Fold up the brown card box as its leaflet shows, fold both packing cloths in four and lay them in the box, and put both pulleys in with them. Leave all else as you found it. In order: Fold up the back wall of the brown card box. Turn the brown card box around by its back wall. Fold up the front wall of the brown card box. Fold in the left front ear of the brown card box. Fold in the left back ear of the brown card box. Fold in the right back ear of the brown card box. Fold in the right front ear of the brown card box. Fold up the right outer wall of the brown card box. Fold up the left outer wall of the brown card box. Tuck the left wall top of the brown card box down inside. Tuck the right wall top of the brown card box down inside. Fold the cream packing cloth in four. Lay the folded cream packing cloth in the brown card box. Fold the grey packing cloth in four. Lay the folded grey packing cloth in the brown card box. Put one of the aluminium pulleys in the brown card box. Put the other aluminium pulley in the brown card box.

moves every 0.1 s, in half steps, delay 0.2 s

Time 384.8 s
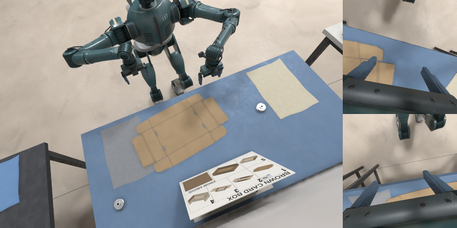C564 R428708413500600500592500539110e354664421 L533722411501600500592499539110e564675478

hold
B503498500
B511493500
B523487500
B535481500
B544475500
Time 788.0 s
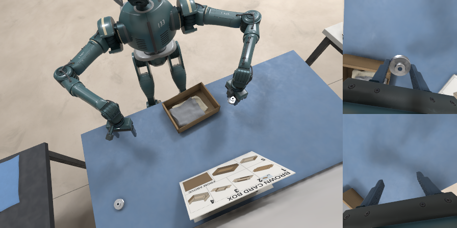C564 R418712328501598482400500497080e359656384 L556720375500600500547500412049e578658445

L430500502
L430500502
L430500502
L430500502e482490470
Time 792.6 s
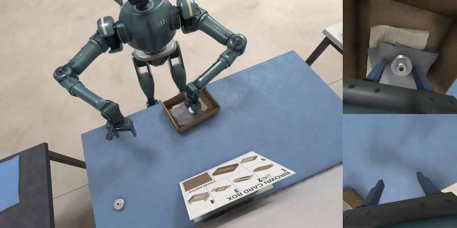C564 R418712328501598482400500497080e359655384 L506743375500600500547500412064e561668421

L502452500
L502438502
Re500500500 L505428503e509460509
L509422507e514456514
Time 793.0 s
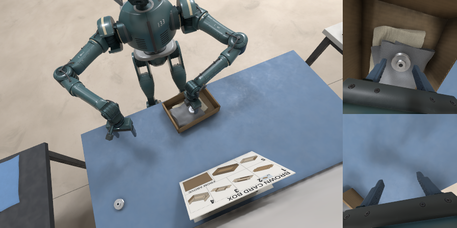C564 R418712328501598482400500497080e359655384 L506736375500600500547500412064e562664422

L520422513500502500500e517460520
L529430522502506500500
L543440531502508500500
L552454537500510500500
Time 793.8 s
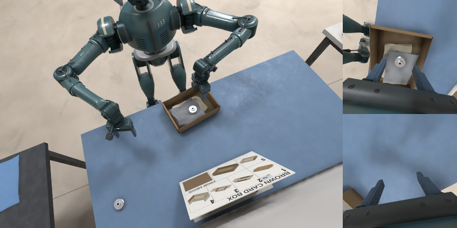C564 R418712328501598482400500497080e359655384 L520711385500600500540500408064e575653439

L567484547502506500500e530500573
L565486548502506500500e526500575
R500500500 L565490550500506500500e523504580
L565492550500506500500
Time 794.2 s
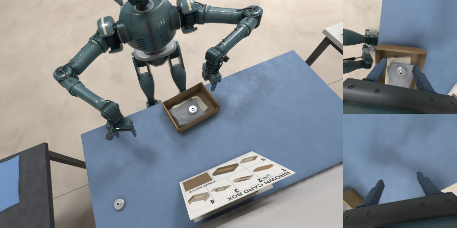C564 R418712328501598482400500497080e359655384 L535706397500600500535500406064e582654455

L567494547
L565496548502504498500
L562496544500506498500
L556498541
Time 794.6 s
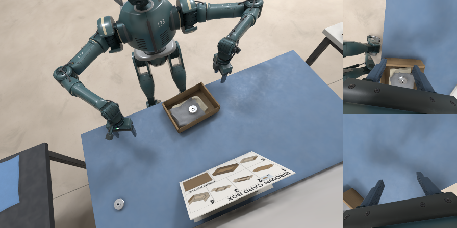C564 R418712328501598482400500497080e359655384 L547705406499600500532500405064e585656472

L545500532500502500500
L531500522502502500500
R500500500 L518500512
hold
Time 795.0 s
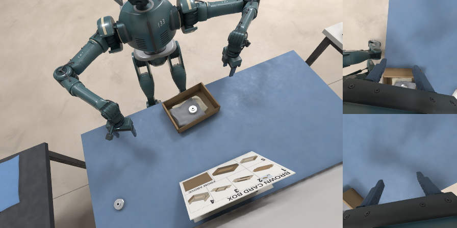C564 R418712328501598482400500497080e359655384 L558704414500600500529500404064e585659483

L500500500
hold
hold
B501497503
B504492507
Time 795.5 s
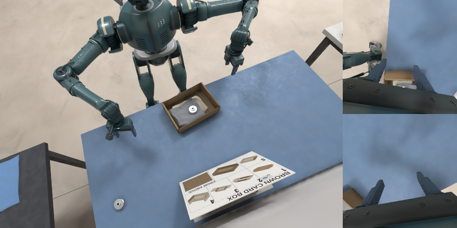C564 R418712328501598482400500497080e359655384 L559704415500600500529500404064e585659484

B508485512
B512479516
B515474521
B517470524
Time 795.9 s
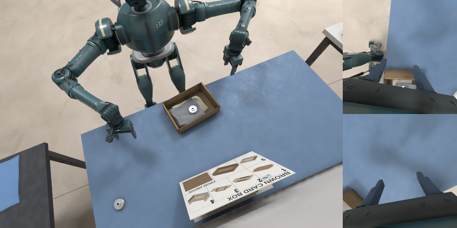C564 R418712323501598482400500494080e357655377 L556704414500600500532500405064e580659484

B518467526
B520465528
B520465529
B521464529
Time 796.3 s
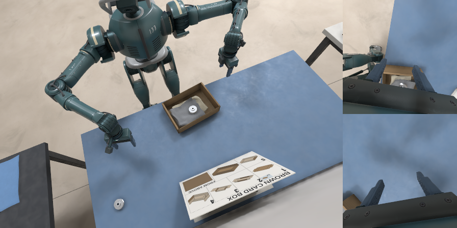C564 R419712310502598483401500487080e354655360 L549704411500600500539500408064e568659483

B519465528
B518467526
B516471523
B514476520
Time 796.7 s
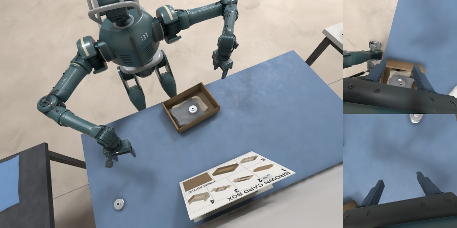C564 R420712297504598483402500479080e352655340 L542704408500600500546500411064e555659481

B511481516
B508487511
B504493505
hold
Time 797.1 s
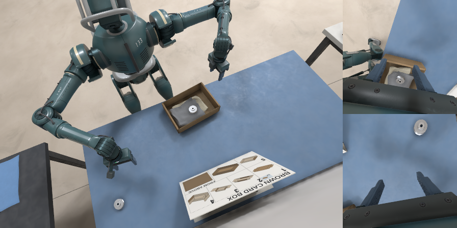C564 R422712288505598483403500474080e351655329 L538704406500600500551500414064e548659480

hold
hold
hold
hold
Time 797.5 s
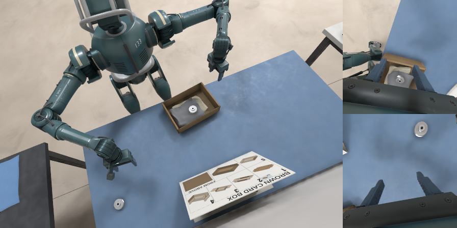C564 R422712288505598483403500474080e351655329 L538704406500600500551500414064e547659480

R492506489
R484512474
R474518459498502500500
R469522450496502499500
R464524446
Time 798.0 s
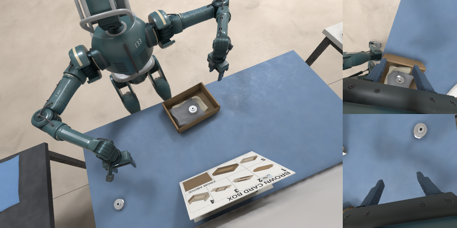C564 R420713285505598483403500474080e351656329 L538704406500600500551500414064e547659480

R464524444496500499500
R466524446
R466526446496502501500
R466524446
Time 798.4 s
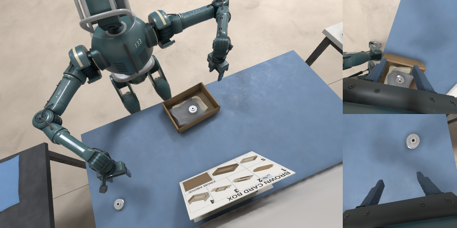C564 R412719272505598480403500475080e350659329 L538704406500600500551500414064e547659480

R466524446496502501500
R466524444
R469524448496500499500
R474518455
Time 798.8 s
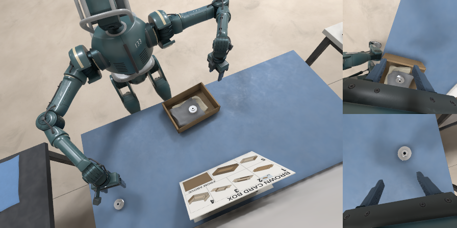C564 R405724261505598478403500476080e352662328 L538704406500600500551500414064e547659480

R479514466
R487508482498502500500
hold
hold
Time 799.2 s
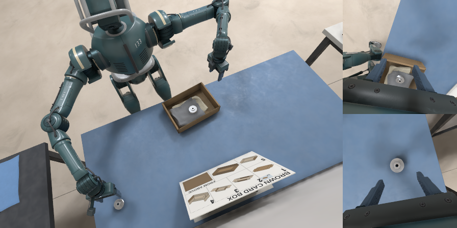C564 R401728253506597477403500476080e355665327 L538704406500600500551500414064e547659480

hold
R505506495500500500488
R509514491
R513524488
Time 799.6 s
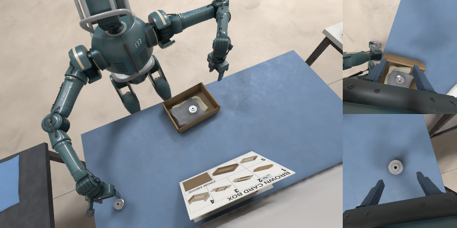C564 R400728253506597476403500477079e356665327 L538704406500600500551500414064e547659479

R514528486
R514530484
R512532484
R508536487
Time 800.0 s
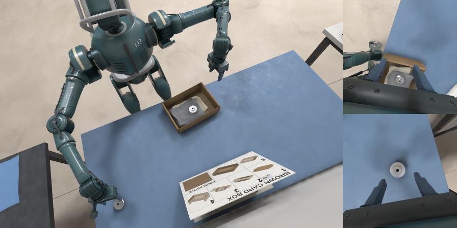C564 R403733250506597477403500477068e362668326 L538704406500600500551500414064e547659479

R507534489
R503536490
R503534490
R501532494
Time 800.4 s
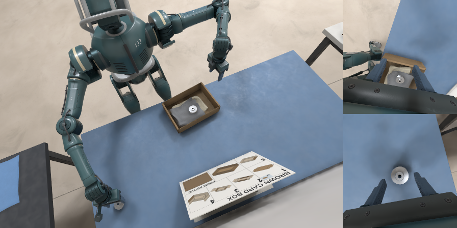C564 R405741247506597477403500477068e369673326 L538704406500600500551500414064e547659479

R499522496
R500512498
hold
R500500500
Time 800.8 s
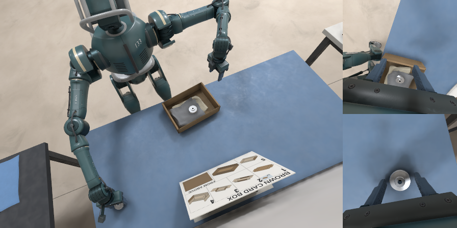C564 R405746246506597477403500477068e374676327 L538704406500600500551500414064e547659479

hold
R498500500500500500495
R500500500
R500500500500500500495
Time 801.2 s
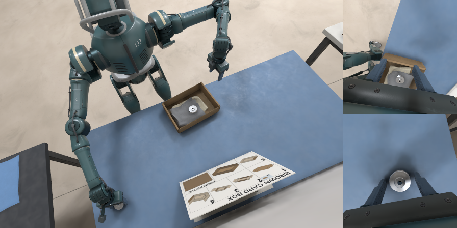C564 R405746246506597477403500477068e374676327 L538704406500600500551500414064e547659479

hold
R500500500500500500495
hold
R500500500500500500495
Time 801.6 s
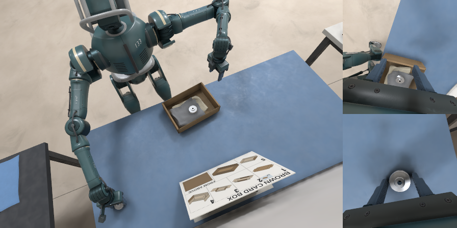C564 R405746246506597477403500477055e374676327 L538704406500600500551500414064e547659479

hold
R500500500500500500495
hold
hold
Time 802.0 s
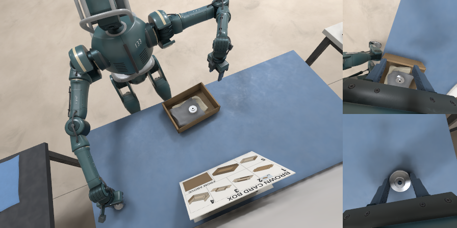C564 R405746246506597477403500477049e374676327 L538704406500600500551500414064e547659479

hold
R500500500500500500495
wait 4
R500500498
hold
hold
hold
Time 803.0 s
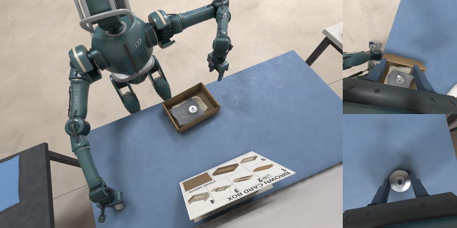C564 R405746246506597477403500477049e374676327 L538704406500600500551500414064e547659479

R500492500
R500482502500498500500
R499468506500496500500
R499460510500496500500
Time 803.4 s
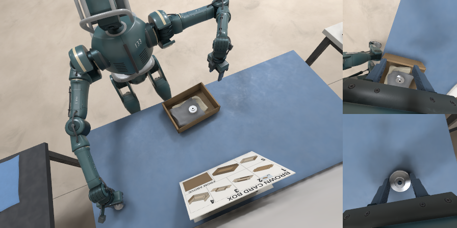C564 R405744247506597477403500476049e373675327 L538704406500600500551500414064e547659479

R502452516500492500500
R507448525500486500500
R516450540500478500500
R525454551502474500500
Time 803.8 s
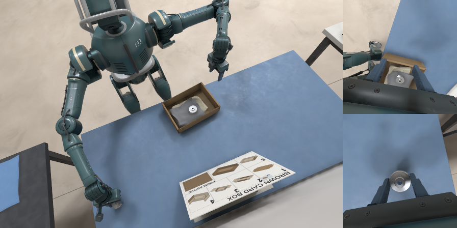C564 R406735250507597477405500470049e364669326 L538704406500600500551500414064e547659479

R534460556502474500500
R540466559502476500500
R543472563500478500500e476476503
R545476563500480500500
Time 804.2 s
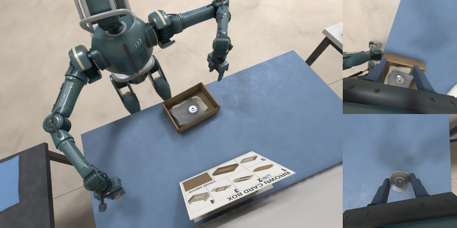C564 R412726261511597479412500453049e355664327 L538704406500600500551500414064e547659479

R545478563502480500500
R545480563502480500500
R547484562500482500500
R547486562500482500500
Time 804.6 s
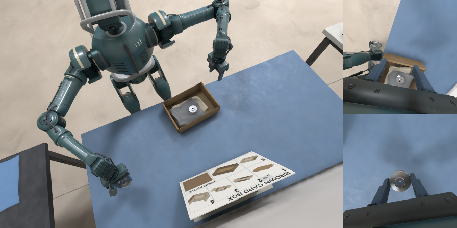C564 R422721276515597481421500439049e352661328 L538704406500600500551500414064e547659479

R549488564502480500500
R549490564502480500500
R547494564500480500500
R547496564500478498500
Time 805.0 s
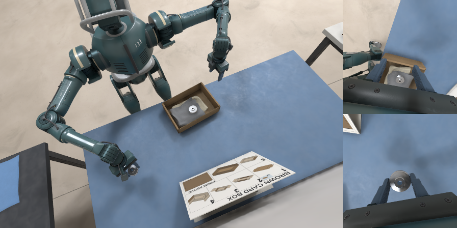C564 R431719288517597483429500430049e354660328 L538704406500600500551500414064e547659479

R547496564500476498500
R547498564502476500500
R545500565500476500500
R545502566500474500500
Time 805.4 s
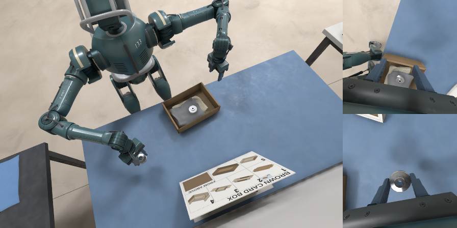C564 R441718302520597486441500419049e357659327 L538704406500600500551500414064e547659479

R545500566500474500500e532492496
R547500566502476500500
R547500566500476500500
R547500566500476500500
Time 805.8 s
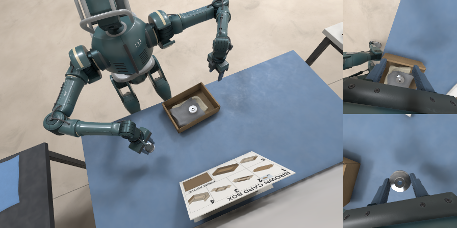C564 R451718316522597490457500410049e364659326 L538704406500600500551500414064e547659479

R547498564500476500500
R547498564502476500500
R547500564502476500500
R547500566500476500500
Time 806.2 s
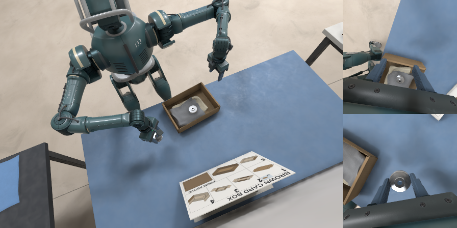C564 R462718331523597495476500403049e373659326 L538704406500600500551500414064e547659479

R547500564500476500500
R549500564500474498500
R549500562500474498500
R549498564500474500500
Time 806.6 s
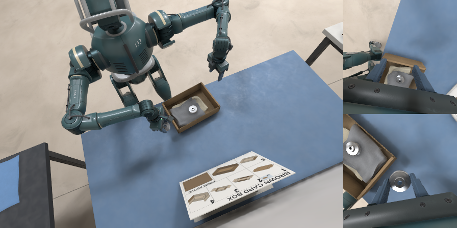C564 R472718345524597499494500400049e384660327 L538704406500600500551500414064e547659479

R549498564500474500500
R551502562500474500500
R545512552500478500500e557502520
R540522545500482500500
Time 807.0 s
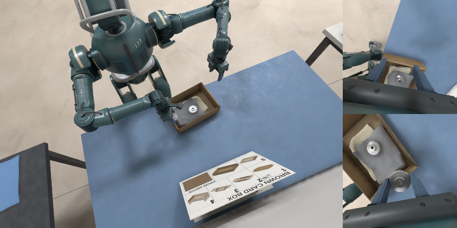C564 R482719358524597503513500401049e397660330 L538704406500600500551500414064e547659479

R531526534500486498500
R524526527500490498500
R517522520500494500500
R512516515500496500500
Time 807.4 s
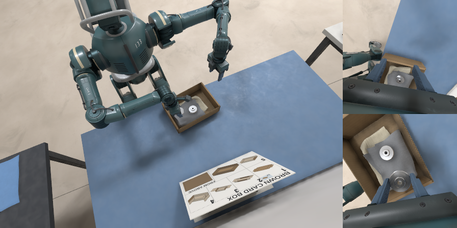C564 R488724365524597505522500402049e405663333 L538704406500600500551500414064e547659479

R507508507
hold
hold
R500506500
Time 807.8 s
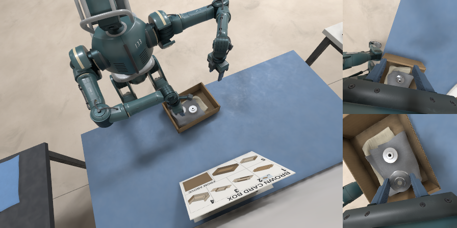C564 R490726366524597506523500403049e408664335 L538704406500600500551500414064e547659479

R500512500
R500520502
R502524502
R502526502
R502526502
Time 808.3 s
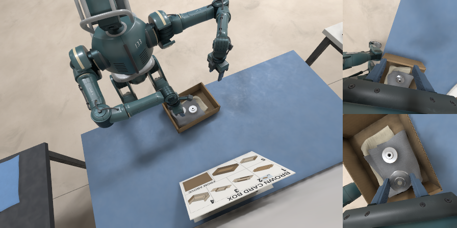C564 R490729366524597506523500403049e408666335 L538704406500600500551500414064e547659479

R502526502
R502526502
R502526502
R500528502
